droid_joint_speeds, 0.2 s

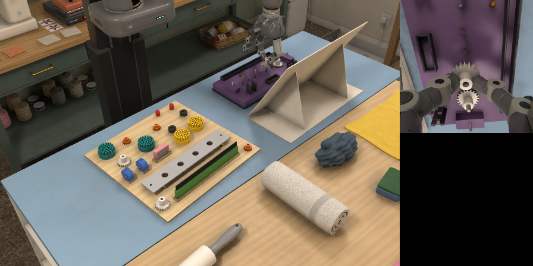R joints -86 61 -64 101 -96 -74 19, 471 369 955, -2 0 -100, -100 1 2, 12, tips 0 -20 175, 30 96 176, 0 16 177, -30 95 176. Torso joints 848. Base. Camera 1562 -632 1808, -65 41 -64, 56 83 -4

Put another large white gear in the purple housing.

[0.00, 0.00, 0.00, 0.00, 0.00, 0.00, 0.00, 1.00, 0.000, 0.000, 0.000, 0.000, 0.000, 0.000, 0.000, 0.000, 0.000, 0.000, 0.000, 0.000, 0.000, 0.000, 0.000, 0.00]
